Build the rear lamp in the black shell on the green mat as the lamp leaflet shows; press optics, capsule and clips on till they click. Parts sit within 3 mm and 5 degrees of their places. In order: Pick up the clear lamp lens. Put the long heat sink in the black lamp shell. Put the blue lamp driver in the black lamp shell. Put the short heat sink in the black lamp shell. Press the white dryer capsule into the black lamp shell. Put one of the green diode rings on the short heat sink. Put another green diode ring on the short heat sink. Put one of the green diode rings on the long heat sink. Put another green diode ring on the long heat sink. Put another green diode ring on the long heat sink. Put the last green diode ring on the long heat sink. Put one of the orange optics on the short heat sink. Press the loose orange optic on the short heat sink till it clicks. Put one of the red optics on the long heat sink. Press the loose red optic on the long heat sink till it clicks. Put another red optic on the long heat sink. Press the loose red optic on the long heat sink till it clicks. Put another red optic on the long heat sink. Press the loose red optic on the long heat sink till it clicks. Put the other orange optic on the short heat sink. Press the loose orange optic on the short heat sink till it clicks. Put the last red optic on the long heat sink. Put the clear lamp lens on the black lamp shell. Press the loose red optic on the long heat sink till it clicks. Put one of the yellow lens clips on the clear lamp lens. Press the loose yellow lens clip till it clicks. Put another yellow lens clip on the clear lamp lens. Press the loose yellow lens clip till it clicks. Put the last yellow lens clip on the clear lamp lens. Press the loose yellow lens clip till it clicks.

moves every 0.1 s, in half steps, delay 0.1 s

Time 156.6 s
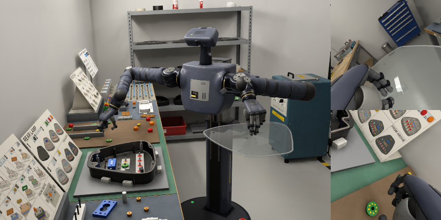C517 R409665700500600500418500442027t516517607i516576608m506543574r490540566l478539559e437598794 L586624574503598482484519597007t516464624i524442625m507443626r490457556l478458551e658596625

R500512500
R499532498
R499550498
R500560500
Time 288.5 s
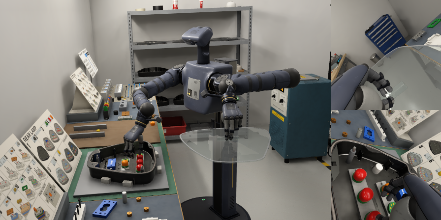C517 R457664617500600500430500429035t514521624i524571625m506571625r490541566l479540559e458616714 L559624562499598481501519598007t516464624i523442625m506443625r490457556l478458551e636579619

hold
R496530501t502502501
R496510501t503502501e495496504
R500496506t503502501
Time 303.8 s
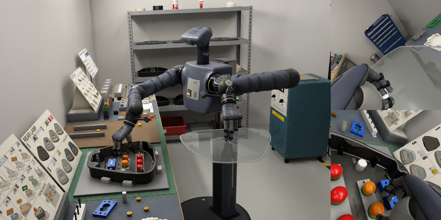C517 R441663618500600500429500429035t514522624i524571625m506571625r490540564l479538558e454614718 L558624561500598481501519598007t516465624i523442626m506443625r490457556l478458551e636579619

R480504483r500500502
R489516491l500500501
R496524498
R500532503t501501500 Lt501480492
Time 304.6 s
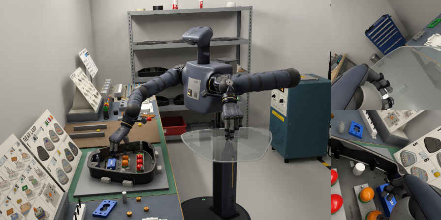C517 R440664616501600500430501429035t513522624i524571625m506571625r490541566l479539559e457614714 L559624562499598481501519598007t515464624i523443625m506443626r490457556l478458551e636579619

R495500504
R505494509e486492515
R514490517
R522494523
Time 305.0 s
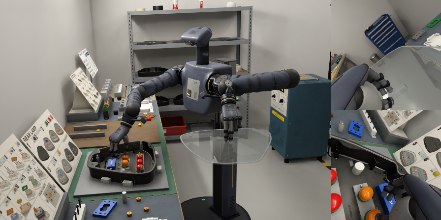C517 R441663618500600500429500429034t517523625i524571625m506571625r490541566l479539559e455613717 L558624561500598481501519598007t515464624i523443625m506443626r490457556l478458551e636579619

R521502524t499499499
R513520515
R502530506
R500528500t499500500
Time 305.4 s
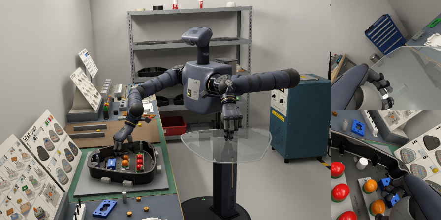C517 R443668621500600500429500429035t516522624i524571625m506571625r490541566l479539559e453616719 L558624561500598481501519598007t515464624i523443625m506443626r490457556l478458551e636579619

R500514500
R501504502
hold
hold
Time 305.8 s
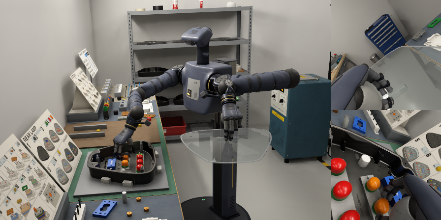C517 R443669621500600500429500429034t515522624i524571625m506571625r490541566l479539559e454617719 L558624561500598481501519598007t515464624i523443625m506443626r490457556l478458551e636579619

hold
Rt500505500i500495500m500496500
hold
Rt500505500i500495500m500495500
Rt500499500i500495500m500495500
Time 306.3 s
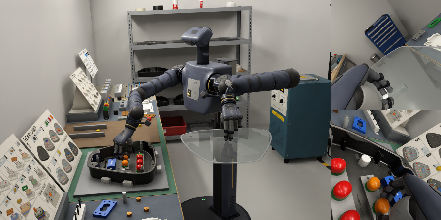C517 R444669621500600500429500429027t515525625i524567625m506567625r490541566l479539559e454617719 L558624561500598481501519598007t515464624i523443625m506443626r490457556l478458551e636579619

Rt500499500i499500500m500495500
Rt500506498i499498499m500499499
Rt501516496i499495498m500497498r500500498l500501498
Rt502522494i499491497m500494497r500500497l501500497
Rt502519495l501501497
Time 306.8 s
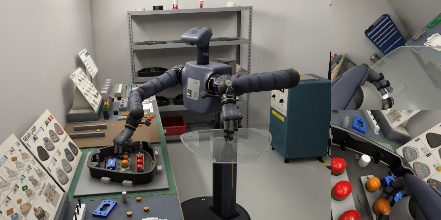C517 R444669621500600500429500429024t515527624i523566625m506566625r490541564l479539557e454617719 L558624561500598481501519598007t515464624i523443625m506443626r490457556l478458551e636579619

R498494501i499490498m500493497r500500497l501501497
R498492501t502519495m500492497r500500497
Ri499490497r500500497l500500498
Rr500500497l500500498
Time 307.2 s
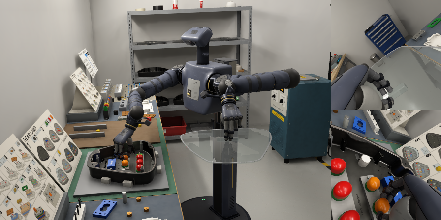C517 R444668621500600500429500429023t516527624i524566626m506566625r490541561l479540554e454617719 L558624561500598481501519598007t515464624i523443625m506443626r490457556l478458551e636579619

Rt501520494i498489497l500500498
Ri498489497m499491497r500501497l500501498
Rt501511498i499494499m500496499r500500499l500500499
R500500503t501500500i501500500m501500500r500500501l500500501
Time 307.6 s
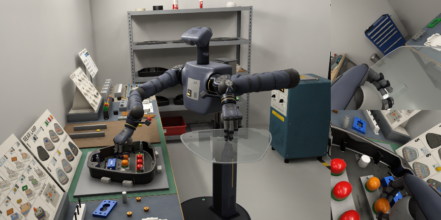C517 R444668621500600500429500429024t515527624i524566626m506566625r490541558l479540552e454617719 L558624561500598481501519598007t515464624i523443625m506443626r490457556l478458551e636579619

R500502503t500499500i500501500m500502500
Rt500498500i500503500m500503500
Rt500497500i500504500m500504500
Rt500494500i500506500m500506500r500500502l500500502
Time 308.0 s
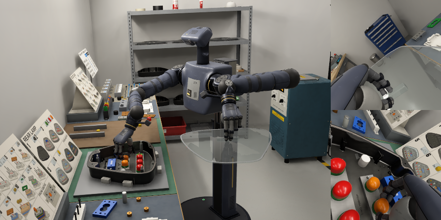C517 R443669621500600500429500429029t516524625i524568626m506568625r490541559l479540553e454617719 L558624561500598481501519598007t515464624i523443625m506443626r490457556l478458551e636579619

R500486503r500499503
R499466508t499497500m500503500r500498503
R500450524r500499503l500500502
R498442549e466474543
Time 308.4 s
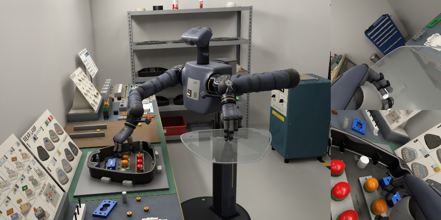C517 R443662623500600500429500429039t515519625i524574626m507574625r491539563l478540556e451614721 L558624561500598481501519598007t515464624i523443625m506443626r490457556l478458551e636579619

R496452575l500500502e455476568
R495470595500498500500r500500502l500500502e454490585
R495488607502494499500l501499503e458502598
R495496610502492499500r500501502e463502607
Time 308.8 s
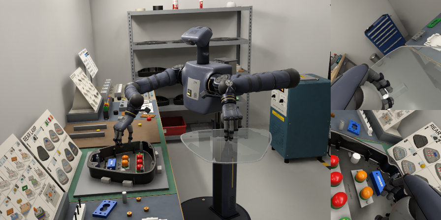C517 R443655638499600500430499428040t515519625i524574626m507574625r491539565l478540558e442612739 L558624561500598481501519598007t515464624i523443625m506443626r490457556l478458551e636579619

R495502610500492497500e471502607
R497502609502492499500
R497502609502492499500
R495504610502492499500
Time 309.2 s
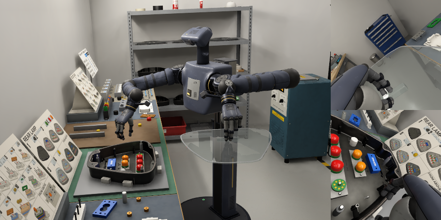C517 R441655661499600500435499424040t515519625i524574626m507574625r491540566l479539560e437612762 L558624561500598481501519598007t515464624i523443625m506443626r490457556l478458551e636579619

R495506610502492499500
R497508609500490500500e512492617
R495508607500490500500e520488618
R495508607502492499500e530488617
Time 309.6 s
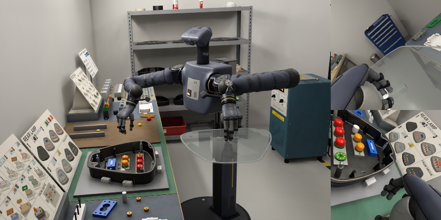C517 R440656685499600499440499420040t515519625i524574626m507574625r491540566l479539560e439611788 L558624561500598481501519598007t515464624i523443625m506443626r490457556l478458551e636579619

R497510606500492497500e540484616
R495510607500492500500
R497510609500492500500
R498508608502492499500
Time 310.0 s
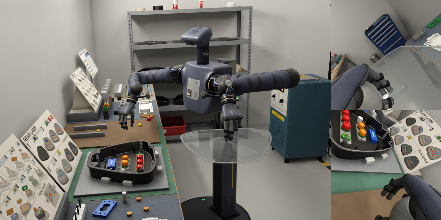C517 R439658708499600500445499417040t515519625i524574626m507574625r491540566l479539560e450608813 L558624561500598481501519598007t515464624i523443625m506443626r490457556l478458551e636579619

R502510607502492499500 Li499510496
R507508605500492500500
R514506607500492500500
R521504606502492499500
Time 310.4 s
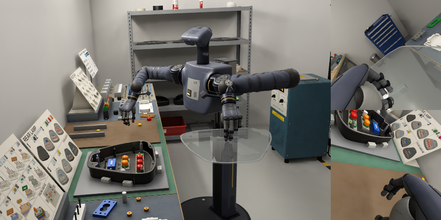C517 R440660734499600500450499413040t515519625i524574626m507574625r491540566l479539560e468601833 L558624561500598481501519598007t515464624i524443625m506442626r490457556l478458551e636579619

R528504603502492499500
R532504602500492500500
R538504602500492500500
R541500599500492500500e620454531
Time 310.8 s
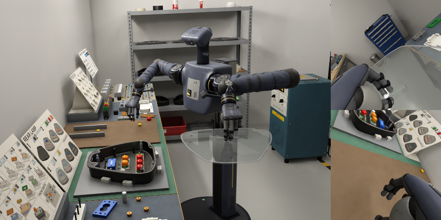C517 R446661753499600500455500411040t515519625i524574626m507574625r491540566l479539560e493590846 L558624561500598481501519598007t515464624i524443625m506442626r490457556l478458551e636579619

R545500598e619458518
R544500597e620464510
R542502594502498499500e613478502
R536500585
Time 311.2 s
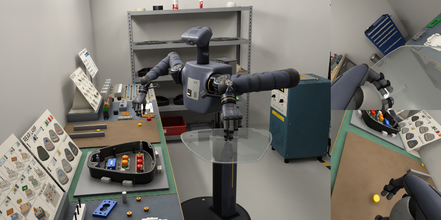C517 R456661774499600500457499410040t515519625i524574626m507574625r491540566l479539560e519582849 L558624561500598481501519598007t515464624i524443625m506442626r490457556l478458551e636579619

R532500570
R526500554
R516502537
R506502516
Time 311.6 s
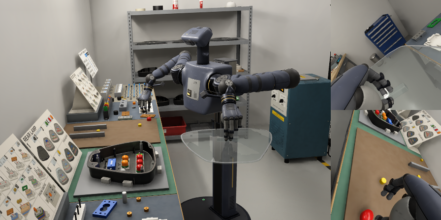C517 R462661789500600500458500409040t515519625i524574626m507574625r491540566l479539560e533583847 L558624561500598481501519598007t515464624i524443625m506442626r490457556l478458551e636579619

R501500504
hold
hold
R503520503
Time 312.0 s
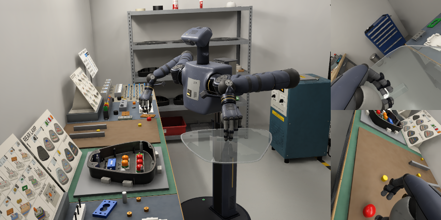C517 R462661789500600500458500409040t515519625i524574626m507574625r491540566l479539560e534583847 L558624561500598481501519598007t515464624i524443625m506442626r490457556l478458551e636579619

R505540503
R504552502499500498500
R501552502
R501544502
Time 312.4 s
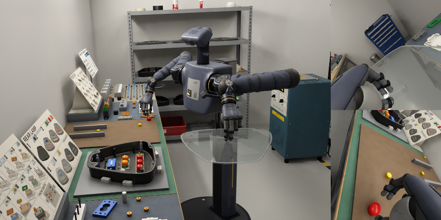C517 R463669789501600500458500409040t515519625i524574626m507574625r491540566l479539560e530585848 L558624561500598481501519598007t515464624i524443625m506442626r490457556l478458551e636579619

R501532502
R501516502
hold
hold
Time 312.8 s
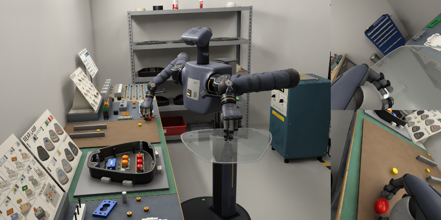C517 R463675789501600500458500409040t515519625i524574626m507574625r491540566l479539560e527586849 L558624561500598481501519598007t515464624i524443625m506442626r490457556l478458551e636579619

Rt500505500i499495500m500496500
Rt500506500i499494500m500495500
Rt500506500i500494500m500495500
Rt500505500i500494500m500495500
Rt500505500i500494500m500495500
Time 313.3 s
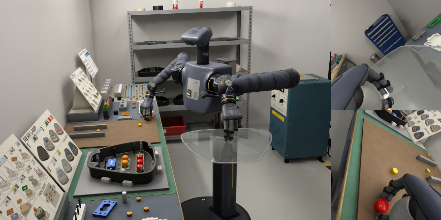C517 R463675789501600500458500409028t515525625i524568626m507569625r491540566l479539560e527586849 L558624561500598481501519598007t515464624i524443625m506442626r490457556l478458551e636579619

Rt500500499i500499499m500495500
Rt500503499i500497499m500499500 Lt503480492i498511495
Rt501511498i499494499m500498499r499500498l500500499
Rt502517496i499491498m499495498r500500497l500500497
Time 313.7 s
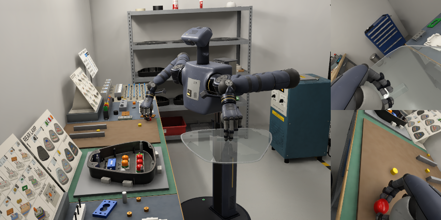C517 R463675789501600500458500409026t515525625i524566626m507566626r491540566l479539560e527586849 L558624561500598481501519598007t515464624i524443625m506442626r490457556l478458551e636579619

Rt502518495m499494497r500500497
R500498500i499490497m500493497r500500497l501500497
R500480500r500500497
R499460496t502517496i498489497r500500497l501501498
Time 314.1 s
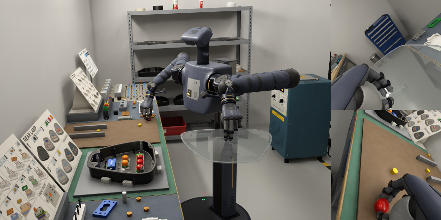C517 R463674789501600500458500409023t515527624i525565626m506566625r490540562l479539556e528585848 L558624561500598481501519598007t515464624i524443625m506442626r490457556l478458551e636579619

R492452475m499492497r500500497l500500498
R481458450t502518495r500500497l500500498
R470472426501502502500l500500498e430492505
R464488410500504500500t502519495i498489497r500501498l500501498
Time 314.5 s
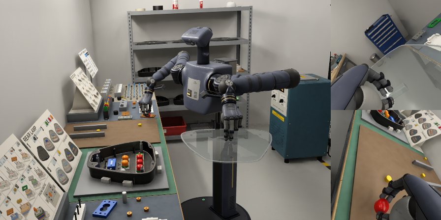C517 R460665780500600501458501409023t515527625i524565626m506565625r491540559l479540553e522582848 L558624561500598481501519598007t515464624i524443625m506442626r490457556l478458551e636579619

R462496401498506501500
R463498400498508501500
R466498400500510500500r499501499l500501499
R466498400500510500500
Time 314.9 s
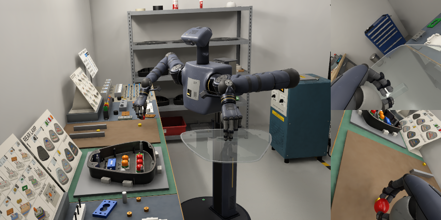C517 R453664760500600500454500411023t515527625i524565626m506565625r491541557l479541552e496589846 L558624561500598481501519598007t515464624i524443625m506442626r490457556l478458551e636579619

R468496398498510501500
R472494397498510501500r500501499
R479492396498510501500
R486490396500510500500
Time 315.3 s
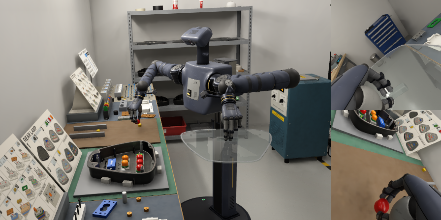C517 R446663735500600500447500415023t515527625i524565626m506565625r490542556l478541551e470600835 L558624561500598481501519598007t515464624i524443625m506442626r490457556l478458551e636579619

R495488396500510500500e397532409
R500486397500510500500
R505484395498510501500
R510484396498508501500
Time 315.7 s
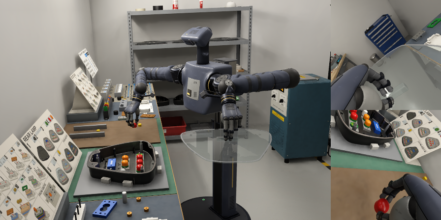C517 R446661715500600501442500419023t515527625i524565626m506565625r490542556l478541551e450607813 L558624561500598481501519598007t515464624i524443625m506442626r490457556l478458551e636579619

R513482396500508500500
R513482396500508500500
R513484396500508500500e461506375
R513484396498508501500e472500376
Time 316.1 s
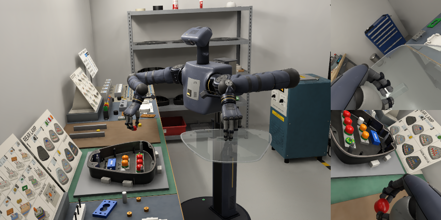C517 R448657692500600500437501422023t515527625i524565626m506565625r490542556l478541551e439611786 L558624561500598481501519598007t515464624i524443625m506442626r490457556l478458551e636579619

R513484396498510501500e482500378
R514488398500510500500e493502379
R516490396500508500500e503502384
R519494396498508501500e511500387
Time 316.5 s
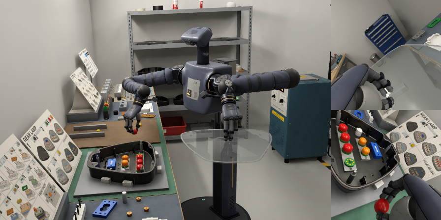C517 R451654670500600501432501427023t515527625i524565626m506565625r490542556l478541551e437611759 L558624561500598481501519598007t515464624i524443625m506442626r490457556l478458551e636579619

R520498398e517498395
R521502399
R519510409
R517518425
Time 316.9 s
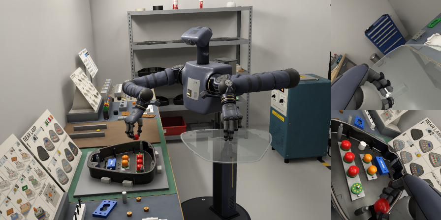C517 R456654647500600501430500429023t515527625i524565626m506565625r490542556l478541551e442611738 L558624561500598481501519598007t515464624i524443625m506442626r490457556l478458551e636579619

R509526450
R506528473
R502518490
hold
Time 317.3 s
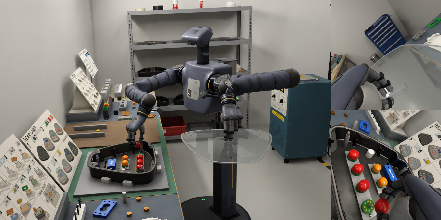C517 R458660637500600501430500429023t515527625i524565626m506565625r490542556l478541551e446614731 L558624561500598481501519598007t515464624i524443625m506442626r490457556l478458551e636579619

R500500503
hold
hold
hold
R508514493
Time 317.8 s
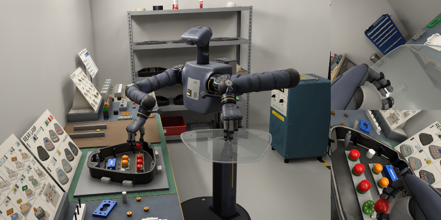C517 R458660637500600500430500429023t515527625i524565626m506565625r490542556l478541551e446614731 L558624561500598481501519598007t515464624i524443625m506442626r490457556l478458551e636579619

R517526486
R514524488
R505516496
R500512503
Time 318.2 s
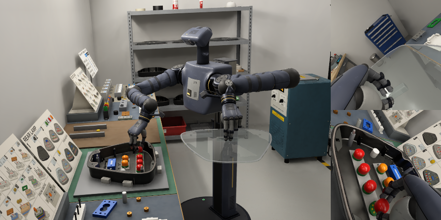C517 R460665635500600500430500429023t515527625i524565626m506565625r490542556l478541551e448617728 L558624561500598481501519598007t515464624i524443625m506442626r490457556l478458551e636579619

R500512503e500500500
R500512503
R500512500
R500512500
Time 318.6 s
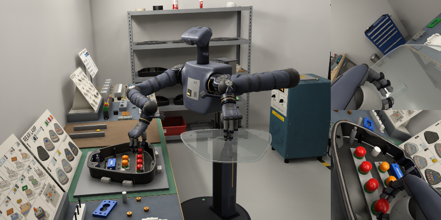C517 R460667635500600500430500429023t515527625i524565626m506565625r490542556l478541551e448617729 L558624561500598481501519598007t515464624i524443625m506442626r490457556l478458551e636579619

R500510503
hold
hold
hold
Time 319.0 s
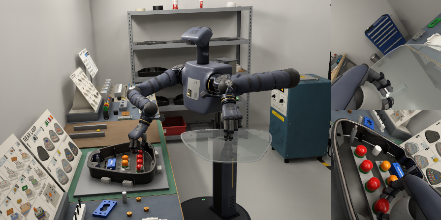C517 R460668635500600500430499429024t514527625i524566626m506565625r490542556l478541551e448618729 L558624561500598481501519598007t515464624i524443625m506442626r490457556l478458551e636579619

Rt501510498i499494499m500496499
Rt500501500i500500501m500500501
Rt500499500i500501500m500502500
Rt500497500i500503500m500503500
Rt500496500i500504499m500504499
Rt500495500i500506499m500505500r500499502l500499501
Rt501498500i500504499m500503500r500497503l501497503 Lt504480492i497511496m500510495
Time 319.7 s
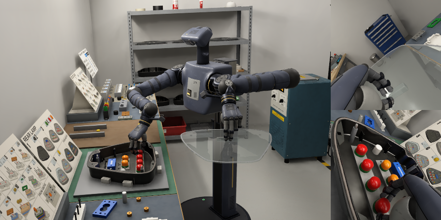C517 R460669635500600500430500429032t514523625i524569626m506570625r490542556l478541551e448618729 L558624561500598481501519598007t515464624i524443625m506442626r490457556l478458551e636579619

Ri500502500r500499506l500498505
Rr500500504l500499503
R500500500i500499500r500500503l500500502
R500490500r500500502l501500502
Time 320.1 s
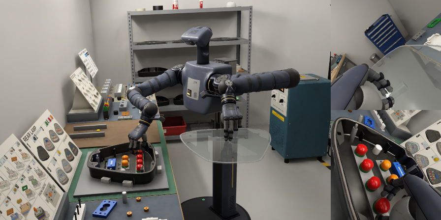C517 R460669635500600500430500429035t515522625i524572626m506572625r490540562l478539556e448618729 L558624561500598481501519598007t517464624i524442625m507443625r490457556l478458551e636579619

R500472500r500500502
R493464495r500500502l500500502
R485474489r500500502l500500502
R480488483r500500502
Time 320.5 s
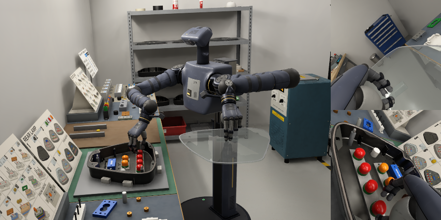C517 R459664634500600500430500429035t515522625i524572625m506572625r490540564l479539558e448616728 L558624561500598481501519598007t517464624i523442625m507443625r490457556l478458551e636579619

R480498480 Lt501480492m499508496
R485510486
R493522495
R498530501
